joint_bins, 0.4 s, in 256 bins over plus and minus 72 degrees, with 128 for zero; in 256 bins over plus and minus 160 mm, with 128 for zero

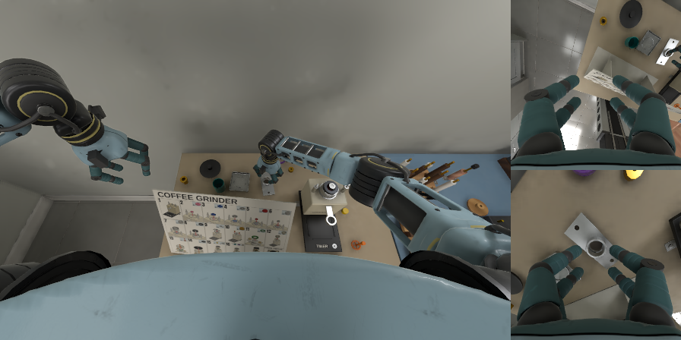R joints 50 11 -83 59 -124 70 -1, 470 -50 815, -1 0 -100, -60 -80 0, 37, tips 19 -27 131, 19 26 131, -19 27 131, -19 -27 131. L joints 98 88 -95 137 -87 92 -20, 332 299 1125, 0 0 -100, 35 -94 0, 44, tips 19 30 131, 19 -30 131, -19 -31 131, -19 30 131. Torso joints 843. Base. Head 0 62. Camera 118 2 1524, 47 0 -88, 0 -100 0

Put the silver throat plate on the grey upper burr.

128 128 128 128 128 128 129 85 128 128 128 128 128 128 128 128 128 128 128 128 128 128 128 128 128 128 128 102 128 128 128 128 128 128 128 128 128 128 128 128 128 128 128 128 128 128
